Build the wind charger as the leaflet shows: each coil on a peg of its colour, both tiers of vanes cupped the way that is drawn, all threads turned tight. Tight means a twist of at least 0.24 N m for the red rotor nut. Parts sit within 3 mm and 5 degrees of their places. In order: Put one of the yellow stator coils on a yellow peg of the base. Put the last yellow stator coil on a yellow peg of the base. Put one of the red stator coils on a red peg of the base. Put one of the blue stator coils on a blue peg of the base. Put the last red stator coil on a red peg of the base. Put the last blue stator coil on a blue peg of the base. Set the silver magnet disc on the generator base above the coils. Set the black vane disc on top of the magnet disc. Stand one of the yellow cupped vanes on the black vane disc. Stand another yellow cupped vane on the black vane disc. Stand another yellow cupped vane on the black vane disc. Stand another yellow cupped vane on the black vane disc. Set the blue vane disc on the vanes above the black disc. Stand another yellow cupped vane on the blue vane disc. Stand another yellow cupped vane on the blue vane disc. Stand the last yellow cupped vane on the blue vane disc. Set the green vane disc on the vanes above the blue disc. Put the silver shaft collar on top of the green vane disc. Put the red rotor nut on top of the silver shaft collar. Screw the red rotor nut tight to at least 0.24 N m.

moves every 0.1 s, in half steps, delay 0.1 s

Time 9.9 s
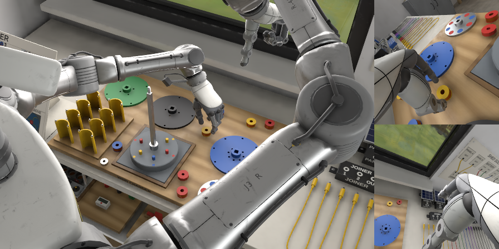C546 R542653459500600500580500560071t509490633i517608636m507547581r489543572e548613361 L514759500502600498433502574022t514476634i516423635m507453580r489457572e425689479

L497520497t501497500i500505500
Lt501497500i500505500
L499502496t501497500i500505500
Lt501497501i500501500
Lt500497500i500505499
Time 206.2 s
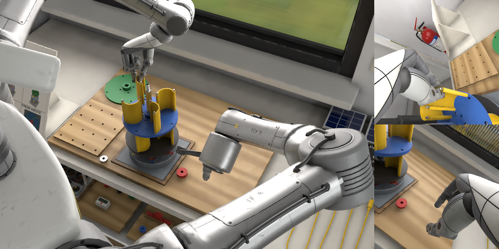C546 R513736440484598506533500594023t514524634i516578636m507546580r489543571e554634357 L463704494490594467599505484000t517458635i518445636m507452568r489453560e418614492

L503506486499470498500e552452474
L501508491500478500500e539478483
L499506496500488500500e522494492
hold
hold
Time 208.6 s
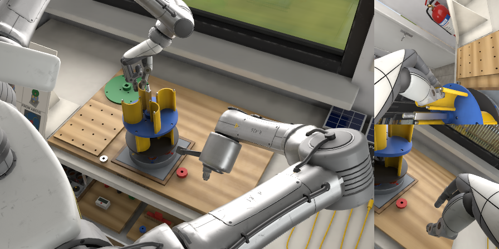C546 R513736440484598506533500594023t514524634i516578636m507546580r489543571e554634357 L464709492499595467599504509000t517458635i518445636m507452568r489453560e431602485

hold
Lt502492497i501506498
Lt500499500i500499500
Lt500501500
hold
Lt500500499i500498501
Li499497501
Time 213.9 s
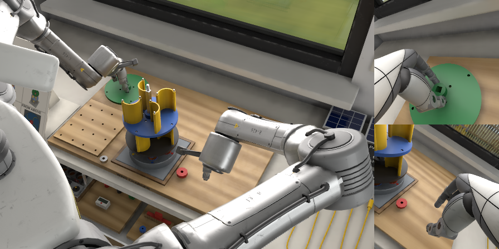C546 R513736440484598506533500594023t514524634i516578636m507546580r489543571e554634356 L444761554520598503519499402014t515471635i516428636m507454580r489456571e387647494

Lt501486496i502513496m500500497r500500497
Lt502477493i503520493m500500496
Lt502476492i503521492r500500497
Lt502476493i503521493m500500497r500500497
Lt502476493m500500497r500500497
Lt502477493m500500497r500500497
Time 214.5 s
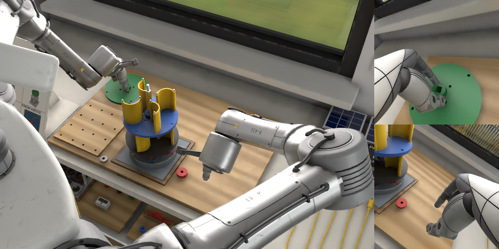C546 R513736440484598506533500594023t514524634i516578636m507546580r489543571e554634356 L444761554520598503519499402012t515470634i516430635m507453576r489456567e387647494

Lt502477493m500500497r500500497
Lt502477493m500500497r500499497
Lt502477493m500500497r500499497
Lt502477493m500500497r500499497
L502496499t502477493m500500497r500499498
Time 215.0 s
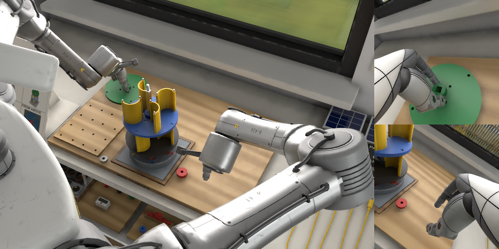C546 R513736440484598506533500594023t514524634i516578636m507546580r489543571e554634356 L444761554520598503519499402012t515470634i516430635m507453571r489455563e387647494

Lt502477493m500499498
Lt502477493m500499498r500498499
L499496496t502477493m500498499
L499490496t502477493
L499480496t502477493
L502458495502506499500t502477493
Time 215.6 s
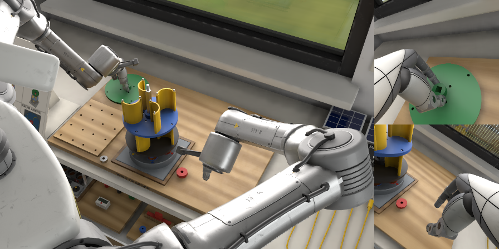C546 R513736440484598506533500594023t514524634i516578636m507546580r489543571e554634356 L445761554520598503519499402013t515470634i516430635m507451568r489453560e387647494

L509432490502518499500t502477493
L523408483500528500500t502477493
L539398473500536500500t502477493e483432496
L553400465500540500500t501477493
L560404460500542500500t501477493
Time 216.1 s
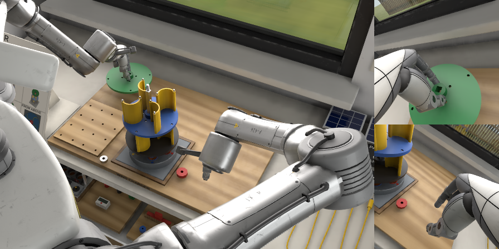C546 R513736440484598506533500594023t514524634i516578636m507546580r489543571e554634356 L449744552521598501502500400013t515469634i516429635m507451568r489453560e381635493

L565408456498542501500t501477493
L565412452498542501500t501477493
L565412452500542500500t501477493
L565410450499542498500t501477493e511450494
L559408448499542498500t501477492
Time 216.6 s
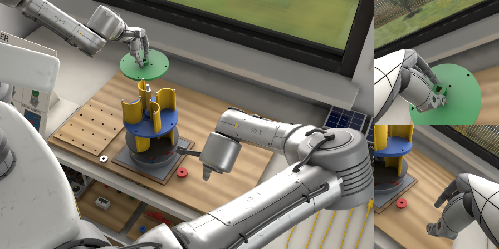C546 R513736440483598506533500594023t514524634i516578636m507546580r489543571e554634356 L465721541519598493466500406013t515469634i516429635m507451568r489453560e378622491

L554406445500542500500t501477492
L543410439500542500500t501477493e498460490
L532412432500542500500t501478493e491462486
L518420423498540501500t501478493e482472485
L510428413498540501500t501478492i504522492
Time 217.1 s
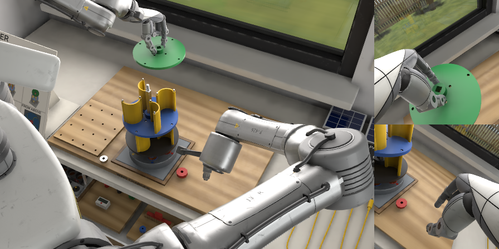C546 R513736440483598506533500594023t514524634i516578636m507546580r489543571e554634356 L478699527516598487434500425013t515469634i516429635m507451568r489453560e376610488

L499436402500542500500t501478493
L492444394500542500500t501478493
L484454389498542501500t501477493
L480464386499542503500t501477493
L478480391499540503500t501477493
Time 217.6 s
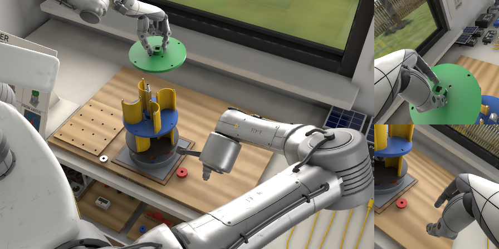C546 R513736440483598506533500594023t514524634i516578636m507546580r489543571e554634356 L477684502510598482412501453013t515469634i517430635m507451568r489453560e367605482

L477502398499538503500t501477493
L481524422498532501500t501477493
L488544451498522501500t501477493
L496542478498512501500t501477493
L499524492t501477493
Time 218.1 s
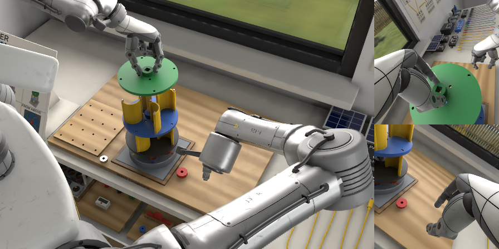C546 R513736440484598506533500594023t514524634i516578636m507546580r489543571e554634357 L472686481504598480402500480013t515470634i517430635m507451568r489453560e362606480

L499504496t501477493
Lt501477493
Lt501477493
Lt501477493
Lt501477493
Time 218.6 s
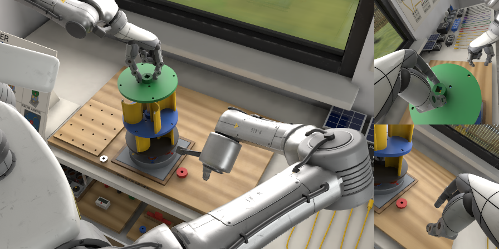C546 R513736440484598506533500594023t514524634i516578636m507546580r489543571e554634356 L472689480503598480402500482013t515470634i517430635m507451568r489453560e363607481

L501500497498498501500t501477493i503521493
L499504498499496503500t501477493
L499512496t501477493
L498518494t501477493
L499522496t501477493e518498508
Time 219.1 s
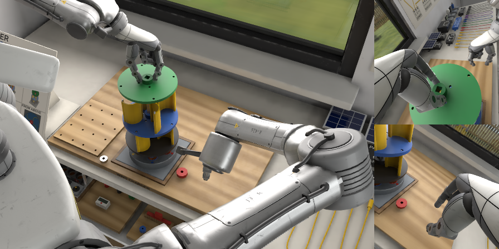C546 R513736440484598506533500594023t514524634i516578636m507546580r489543571e554634357 L472690480503598479402498481013t515470634i517430635m507451568r489453560e364607482

L499524496t501477493
L500522496t501477493
L499522496500498500500t501477493
L499518496t501477493
L499518496t501477493
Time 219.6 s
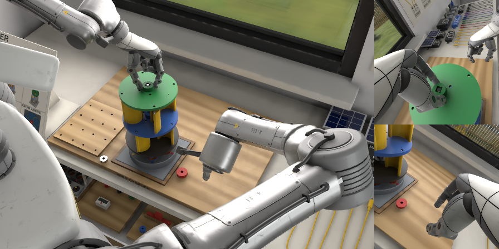C546 R513736440484598506533500594023t514524634i516578636m507546580r489543571e554634357 L472697480503598479402498480013t515469634i517430635m507451568r489453560e366608483

L500516496t501477493
L500514496t501477493
Lt501477493
L499500496t501477493
Lt501477493
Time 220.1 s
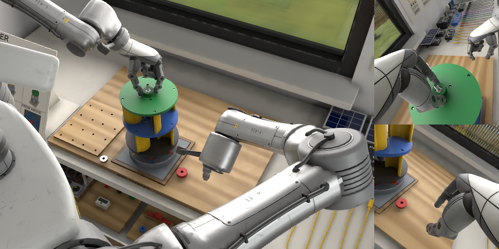C546 R513736440484598506533500594023t514524634i516578636m507546580r489543571e554634357 L472701480503598479402498480013t515470634i517430635m507451568r489453560e368609484

Lt501477493
L499500498t501479494i503519494
Lt500483496i502513497m500501500
Lt497501501i500493502m499501503r500501502
Lt495525502i499475502m499501506r500502505
Lt494535500i499461499m500503509r500503508
Lt495534498i500467498m500502508r500501506
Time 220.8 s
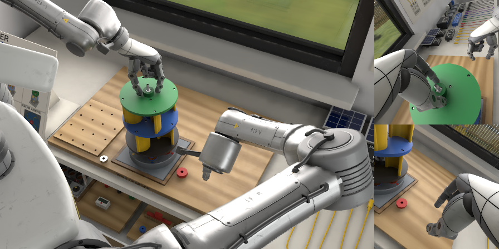C546 R513736440484598506533500594023t514524634i516578636m507546580r489543571e554634357 L472701480503598479402499480027t513479637i517419638m507452572r489455564e368609484

Lt497521497i500478496m500500506r500501506
Lt498512497i500491497m500499504r500501504
Lt499508498i500494498m500499502
Lt500502499i500499500
L499494496t500498501i500508502
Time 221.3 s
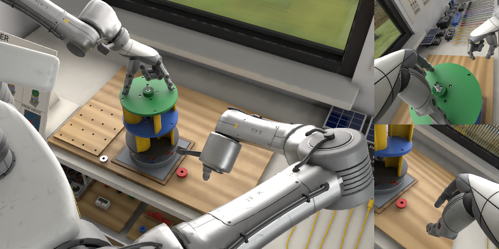C546 R513736440484598506533500594023t514524634i516578636m507546580r489543571e554634357 L472701480503598479402498480076t509511633i516386633m507453580r489457571e368609484

L498482501500498500500t501493501i500513502
L493470511500494500500t502491501i500514501
L479472540500486500500t502490501i500511500
L463484567499476498500i500510496
L451506585499468498500i500510493
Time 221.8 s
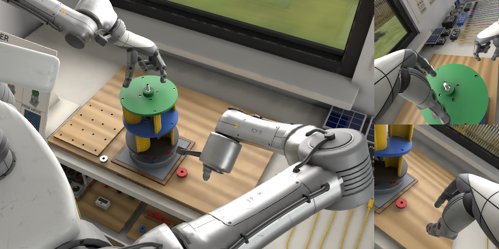C546 R513736440483598506533500594023t514524634i516578636m507546580r489543571e554634357 L469697486504598479404499473056t510500636i516403635m507453580r489457571e364608482

L447528586499462498500t501498498i500510490
L449558568499460498500t501495499i500510491
L452580544499462498500t502491496i501510495
L455586506500468500500t502490493i500504498
L457584478500472500500t502490491i500504500
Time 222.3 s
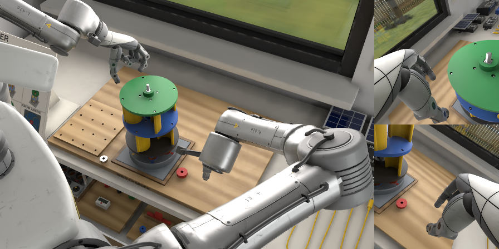C546 R513736440484598506533500594023t514524634i516578636m507546580r489543571e554634357 L457710504513597480417499444038t512491632i517420624m507453580r489457571e357613480

L455580453499476498500t502490491
L450578435499478496500t502490495
L446574424497478497500t500499501i501503499
L446572420497480499500t499496502i501508498m500500498r500500498
L451574420499480498500t500503499i500501500m499500500r500499500
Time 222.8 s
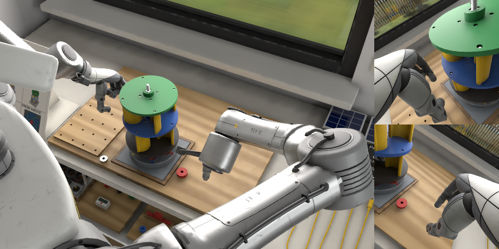C546 R513736440484598506533500594023t514524634i516578636m507546580r489543571e554634356 L445730491518597483431500428025t514480624i517424623m507453580r489457571e354621481

L455578421499480498500t501498497i500498501m500500501r500500501
L461586431497480499500m500500501r500500501e522572519
L467596442498480501500t501497499
L476594460500484500500t500497500i500503499
L485580476500486500500t501492499i501508498m500500497r500500497
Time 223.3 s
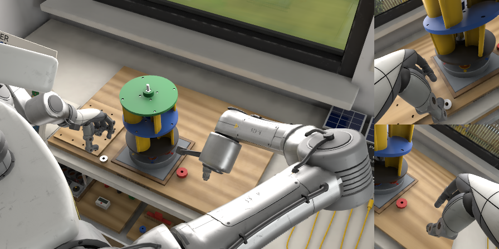C546 R513736440484598506533500594023t514524634i516578636m507546580r489543571e554634357 L435752474522597486445500416023t515478622i518424624m507453580r489457571e357637484

L494554489t500499500i499500500m500499500r499500500
L498522494500496500500t500499500i499497501m500500501r500500501
Lt500502501
hold
L501498497i500501500
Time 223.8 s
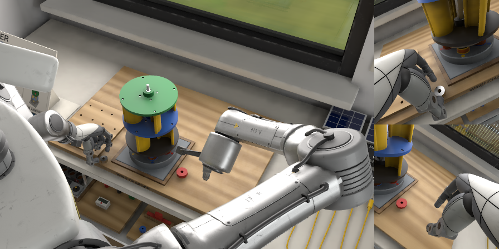C546 R513736440484598506533500594023t514524634i516578636m507546580r489543571e554634356 L434761472523596487450500414020t515475622i517424624m507453580r489457572e359649485

L501506497t501496500i501504500
L501514497501500502500t501494500i501505500
L501520497i501505500
L501520497t501495500i500505500e515516505
L499514498t501495500i500505500
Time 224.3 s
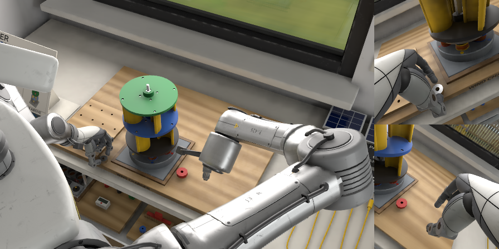C546 R513736440484598506533500594023t514524634i516578636m507546580r489543571e554634357 L434765472522597487449500414013t516470622i518429624m507453580r489457572e360651485

Lt501495500i500505500
Lt500499500i500501500
Lt500496499i501505498m500500499r500500499
Lt501492497i502509496m500500496r500500497
Lt501489496i502511495
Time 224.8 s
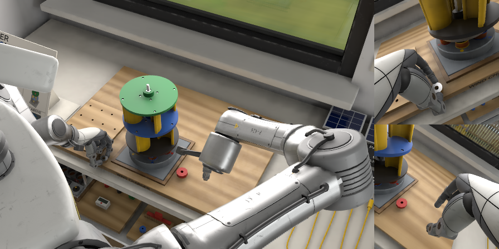C546 R513736440484598506533500594023t514524634i516578636m507546580r489543571e554634357 L434766472522597487449500414009t517467622i518432624m507453580r489457571e362652486

L499500496t501490497m500500496r500500497
Lt501491498i501508497m500500497r500500497
Lt500495499i500505499m500500497r500500497
Lt500496499i500504499m500500497r500500497
Lt500494499i500505499m500500497r500500497
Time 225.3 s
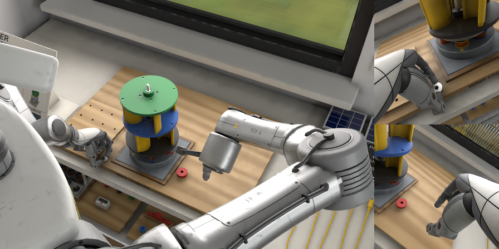C546 R513736440484598506533500594023t514524634i516578636m507546580r489543571e554634357 L434766472522597487449500414008t517467622i518433623m507453574r489456566e362652486

L499492498t500492498i501507497m500500497r500499497
L499482498t500491498i501508497m500500497r500499497
L502462499500502500500t500493498i501507497m500499497r500499497
L501436502500504500500t500496499i501504499r500499498
L504412511500506500500t500496499m500499499r500498499
